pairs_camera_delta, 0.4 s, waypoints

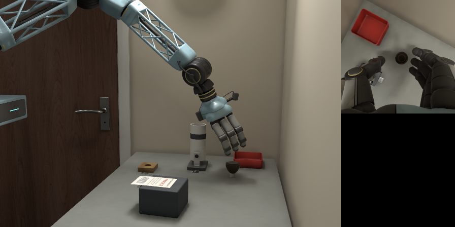R 206 102 1340, 42 87 24, 23 15 -96, 69, tips 0 -47 176, 30 44 178, 0 45 178, -30 44 178. Camera 1272, 0 -99 -15

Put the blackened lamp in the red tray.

position x=+10 y=+23 z=-9 rotation rx=+0.5 ry=+1.2 rz=-1.3 grip=-1 thumb thumb_x=+0 thumb_y=+0 thumb_z=+0 index index_x=+0 index_y=+0 index_z=+1 middle middle_x=+0 middle_y=-1 middle_z=+0 ring ring_x=+0 ring_y=+0 ring_z=+0
